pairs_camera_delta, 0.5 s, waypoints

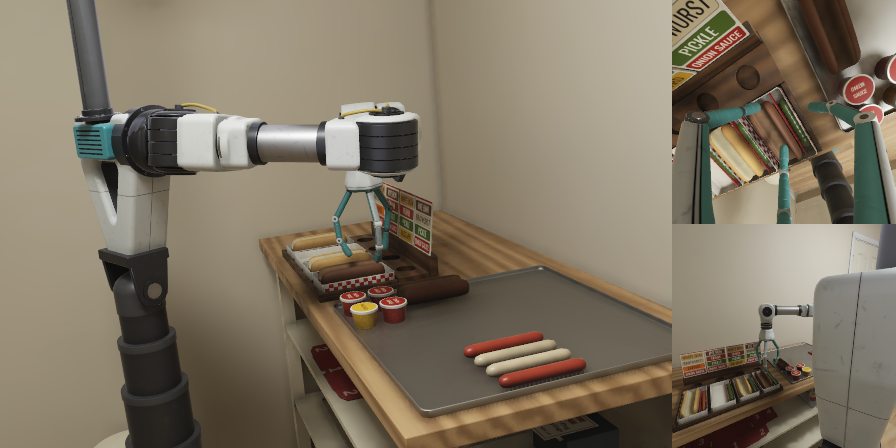R 77 61 1532, 11 96 26, -69 26 -67, 83, tips 0 -47 199, 42 24 200, -42 24 200. Base. Camera 504, -10 -97 -23

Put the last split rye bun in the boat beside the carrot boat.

position x=+119 y=+32 z=-90 rotation rx=-0.1 ry=+0.3 rz=+0.8 thumb thumb_x=+0 thumb_y=+0 thumb_z=+0 index index_x=+0 index_y=+0 index_z=+0 middle middle_x=+1 middle_y=+0 middle_z=+0 | base forward=+0 left=+0 turn_left=+0.0
